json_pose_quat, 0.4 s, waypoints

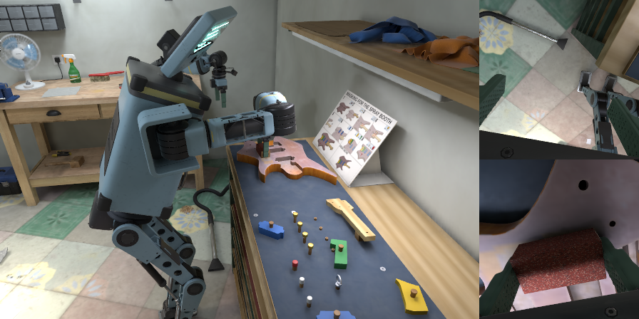R 454 52 73, 1 0 -100, 10 99 0, 79. L 374 417 190, 1 0 -100, -2 -100 0, 110. Base. Camera -54 -1164 711, 28 84 -46, 95 -32 -2
{"right": {"position": [0.454, 0.052, 0.073], "rotation": [0.004, 0.052, 0.999, 0.000], "gripper": 0.079}, "left": {"position": [0.374, 0.417, 0.190], "rotation": [0.001, 1.000, -0.008, 0.006], "gripper": 0.110}, "base": [0.000, 0.000, 0.000]}

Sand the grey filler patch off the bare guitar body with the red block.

{"right": {"position": [0.448, 0.013, 0.064], "gripper": 0.069}, "left": {"position": [0.374, 0.415, 0.191], "rotation": [0.000, 1.000, -0.008, 0.005]}}
